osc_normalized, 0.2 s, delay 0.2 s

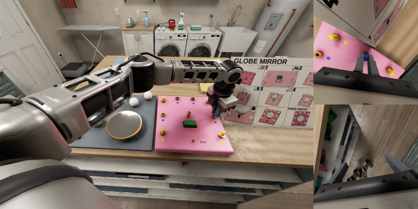R 273 -402 1016, 15 -8 -98, -50 -87 0, 110. L 557 -26 964, 13 -12 -98, -70 -71 0, 12. Base. Head 28 43. Camera 113 39 1351, 65 34 -68, 47 -88 0

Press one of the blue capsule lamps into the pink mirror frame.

[0.000, 0.000, 0.000, 0.000, 0.000, 0.000, -1.00, 0.005, 0.002, 0.005, 0.000, 0.000, 0.000, 1.00, 0.000, 0.000, 0.000, 0.000, 0.000]
